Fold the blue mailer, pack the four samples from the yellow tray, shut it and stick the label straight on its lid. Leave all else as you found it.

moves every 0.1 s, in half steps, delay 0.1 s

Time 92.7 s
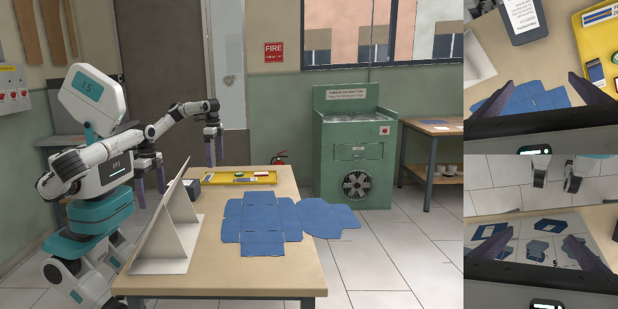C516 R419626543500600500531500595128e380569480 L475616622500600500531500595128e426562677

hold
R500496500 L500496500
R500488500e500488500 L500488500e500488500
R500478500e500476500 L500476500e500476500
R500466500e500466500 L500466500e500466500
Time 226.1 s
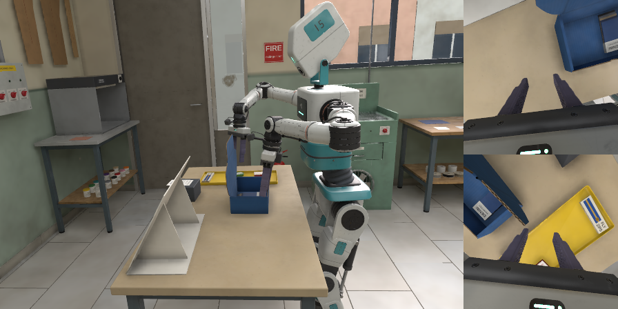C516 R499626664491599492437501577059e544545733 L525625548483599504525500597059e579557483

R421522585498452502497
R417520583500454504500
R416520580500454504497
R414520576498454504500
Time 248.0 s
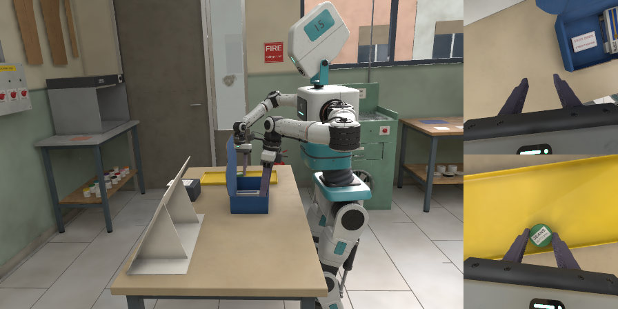C516 R502657695494598484407500536053e561559747 L525625548483599504525500597059e579558483

R500452502
R503422508
R506402515
R506406515
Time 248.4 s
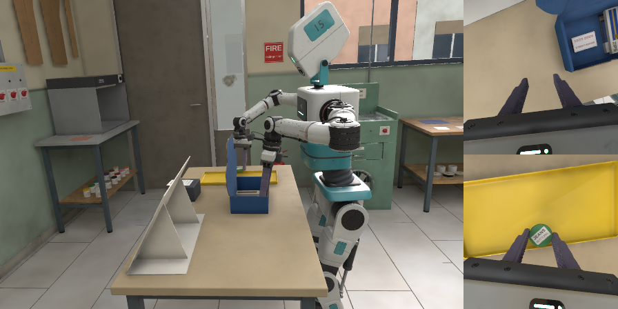C516 R502647696493598484407500536053e565557749 L525625548483599504525500597059e579558483

R506428513
R503460508
hold
hold
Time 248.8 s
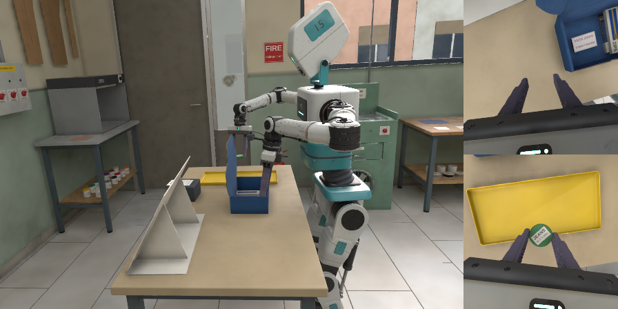C516 R504631699493598484407500536053e570554751 L525625548483599504525500597059e579558483

hold
R506498468500510500500 L487488508515482496485
R512494433502522498500e469486486 L474476519530464488500
R516488403502532498500e449478474 L460468527543448481500
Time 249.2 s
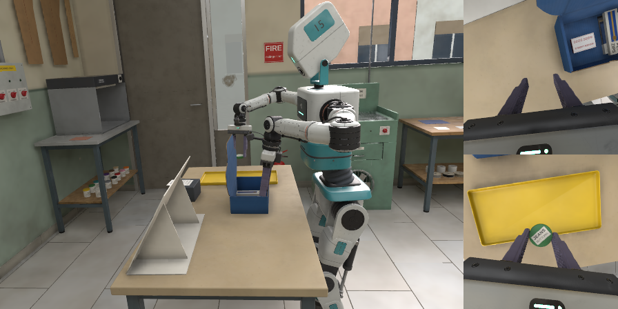C516 R504631696493598484408500539053e569553750 L524624549484598508520496598059e580557483

R522484388502538498500 L451460534550438474500
R527484380502542498500 L449454536551436466500
R527484378500544498500 L449452536551438462500
R525484378498544498500 L449452536550438456500
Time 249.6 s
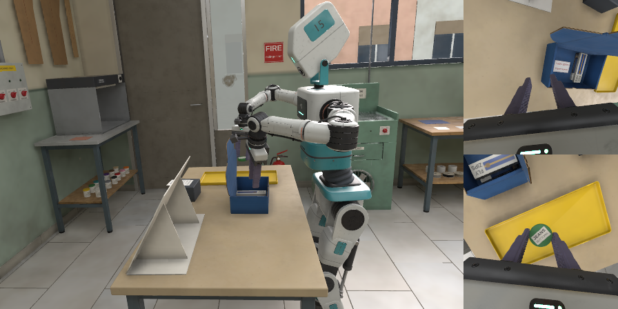C516 R508628673491599489422499562053e555549743 L515616556494593536474463589044e577557484

R523486378498544498500e416474413 L449450534547442449500
R517492377500544500500e414474393 L449448534545446445500
R511496376500546500500e422482382 L449448534544450441500
R507502374498546502500e433492373 L450448532542454437500
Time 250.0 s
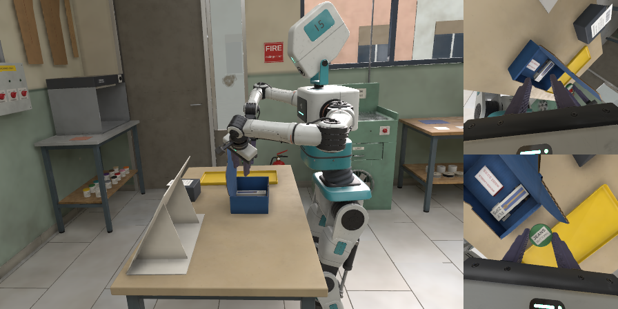C516 R513625647488599493446499584053e536543723 L504605563503575566425458551044e569558487

R503506375498546502500e446498368 L450448530540460434500
R501508375498546502500e458502364 L457456525533468442500
R499510375498546504500 L465466520526478455500
R501510375497544506500 L482480512515488476500
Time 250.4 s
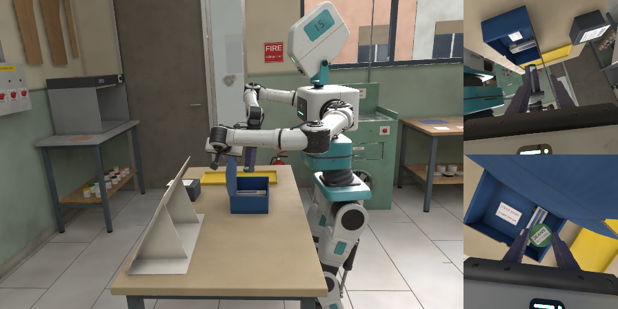C516 R514627619486599498478499598053e524543694 L493594570510549587402491516044e559561492

R502514381498542504500 L494494503505496493500
R500534415498532504500 L500498500
R496560453498518504500
R494578483
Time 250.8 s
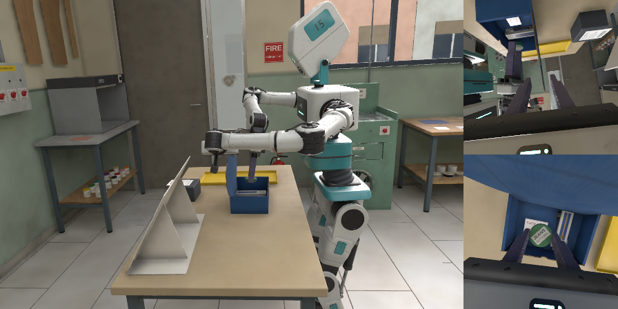C516 R515629597484599502505499600053e522547667 L491592571510542590401501511044e557562493

R496580498
R498572500
R498558500
R500540502
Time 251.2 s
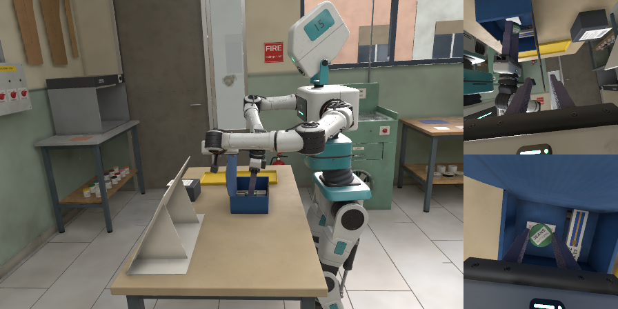C516 R514648593483598502510500599053e523556663 L491592571510542590401501511044e557561493

R500526502500502500513
R500512500
R500504500500500500500
hold
